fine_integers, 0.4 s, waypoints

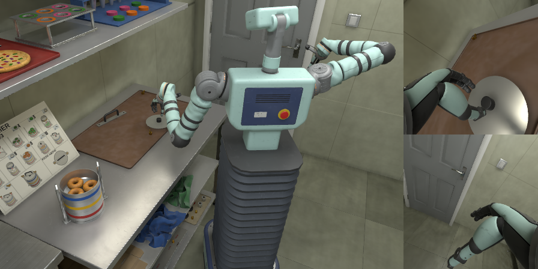R 458 -384 1168, 22 27 -94, 77 -63 0, 81, tips 13 -10 103, 18 89 104, 3 90 105. L 393 457 932, 0 0 -100, -77 -64 0, 42, tips 13 -12 105, 20 -67 105, 5 -67 105. Base. Camera -1177 403 1884, 81 -10 -57, -9 -99 4
45814,-38418,116821,-26700,-12616,-4706,8060,1261,-1035,10330,1783,8899,10428,339,8963,10528,39338,45744,93172,-28470,13277,27,4165,1269,-1239,10456,1972,-6655,10543,529,-6671,10522,0,0,0

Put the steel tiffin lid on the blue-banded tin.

45822,-38409,116805,-26706,-12621,-4714,8060,1258,-1031,10331,1784,8896,10429,337,8960,10529,39345,45729,88904,-28395,13392,-83,4158,1277,-1226,10455,1970,-6675,10545,526,-6620,10523,9,-8,0
